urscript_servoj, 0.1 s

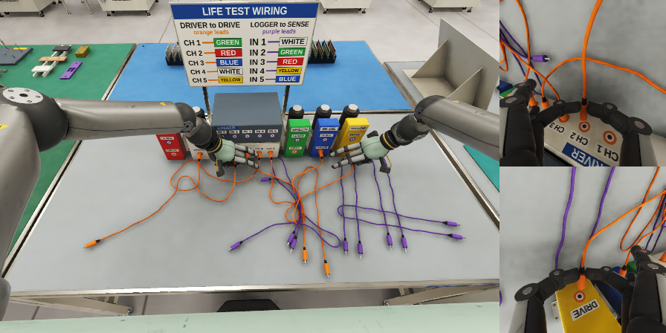R joints 77 50 -103 55 -53 30 6, 626 -390 35, 14 45 -88, -14 89 43, 5, tips 0 -13 129, 23 79 145, 0 10 131, -23 78 145. L joints 87 21 -119 77 -33 8 56, 632 29 38, 17 -42 -89, 10 91 -41, 6, tips 0 14 129, 23 -77 145, 0 -9 131, -23 -77 145. Torso joints 778. Base. Head -2 53. Camera 130 -4 695, 60 -2 -80, -3 -100 0
servoj([1.3384, 0.8641, -1.7898, 0.9597, -0.9269, 0.5308, 0.0992]) # right
rq_move(245) # right
set_thumb([0.000, -0.013, 0.129]) # right
set_index([0.023, 0.079, 0.145]) # right
set_middle([0.000, 0.010, 0.131]) # right
set_ring([-0.023, 0.078, 0.145]) # right
servoj([1.5116, 0.3729, -2.0823, 1.3416, -0.5711, 0.1383, 0.9781]) # left
rq_move(244) # left
set_thumb([0.000, 0.014, 0.129]) # left
set_index([0.023, -0.077, 0.145]) # left
set_middle([0.000, -0.009, 0.131]) # left
set_ring([-0.023, -0.077, 0.145]) # left
set_torso([0.778])
set_base([0.000, 0.000, 0.0000])
set_head([-0.0332, 0.9265])

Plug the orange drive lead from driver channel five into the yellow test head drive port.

servoj([1.3371, 0.8658, -1.7877, 0.9653, -0.9260, 0.5269, 0.1015]) # right
rq_move(255) # right
set_thumb([0.000, 0.003, 0.118]) # right
set_middle([0.000, -0.015, 0.112]) # right
set_ring([-0.023, 0.078, 0.144]) # right
servoj([1.5102, 0.3764, -2.0829, 1.3448, -0.5696, 0.1363, 0.9764]) # left
rq_move(255) # left
set_thumb([0.000, 0.006, 0.124]) # left
set_middle([0.000, 0.002, 0.125]) # left
set_base([0.000, 0.000, 0.0001])
